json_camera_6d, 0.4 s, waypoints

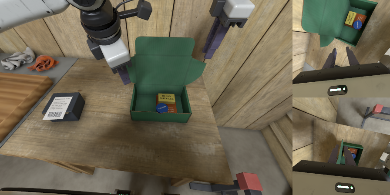R 225 -166 437, 0 55 84, -5 84 -55, 24. L -77 -76 403, 3 34 94, 45 84 -32, 41. Base. Camera 479, 0 -65 -76
{"right": {"position": [0.225, -0.166, 0.437], "rotation": [0.999, 0.042, -0.033, -0.054, 0.835, -0.548], "gripper": 0.024}, "left": {"position": [-0.077, -0.076, 0.403], "rotation": [0.894, -0.430, 0.123, 0.446, 0.837, -0.316], "gripper": 0.041}, "base": [0.000, 0.000, 0.000]}

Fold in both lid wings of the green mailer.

{"right": {"position": [0.225, -0.166, 0.437], "rotation": [0.999, 0.042, -0.033, -0.054, 0.835, -0.548], "gripper": 0.024}, "left": {"position": [-0.089, -0.129, 0.423], "rotation": [0.984, -0.173, 0.051, 0.177, 0.873, -0.454], "gripper": 0.030}, "base": [0.000, 0.000, 0.000]}
